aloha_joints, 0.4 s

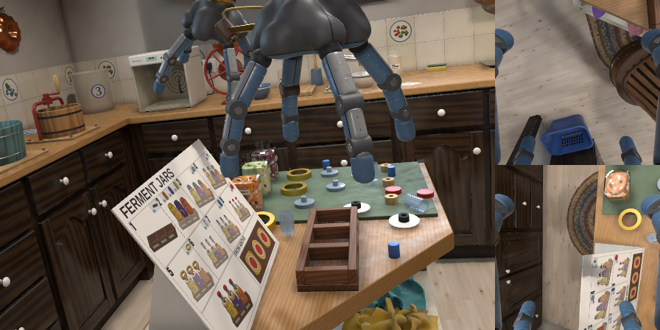R joints 48 63 -93 95 36 -99 -63, 752 -353 390, 22 -43 -88, -26 84 -48, 195, tips 0 -110 179, 109 0 179, 0 109 179, -109 0 179. L joints -12 27 10 89 -5 -116 90, 711 191 345, 0 0 -100, 0 -100 0, 195, tips 0 110 179, 110 0 179, 0 -110 179, -110 0 179. Torso joints 690. Base. Camera 912 736 491, -19 -94 -26, -96 24 -14
[-0.208, 0.471, 0.180, 1.559, -0.092, -2.019, 1.578, 1.00, 0.000, 0.110, 0.179, 0.110, 0.000, 0.179, 0.000, -0.110, 0.179, -0.110, 0.000, 0.179, 0.838, 1.101, -1.619, 1.651, 0.621, -1.731, -1.105, 1.00, 0.000, -0.110, 0.179, 0.109, 0.000, 0.179, 0.000, 0.109, 0.179, -0.109, 0.000, 0.179, 0.690, 0.000, 0.000, 0.000]

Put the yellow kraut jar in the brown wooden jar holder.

[-0.208, 0.472, 0.180, 1.561, -0.092, -2.022, 1.578, 1.00, 0.000, 0.110, 0.179, 0.110, 0.000, 0.179, 0.000, -0.110, 0.179, -0.110, 0.000, 0.179, 0.678, 0.962, -1.530, 1.503, 0.303, -1.876, -1.250, 1.00, 0.000, -0.110, 0.179, 0.109, 0.000, 0.179, 0.000, 0.109, 0.179, -0.109, 0.000, 0.179, 0.689, 0.000, 0.000, 0.000]
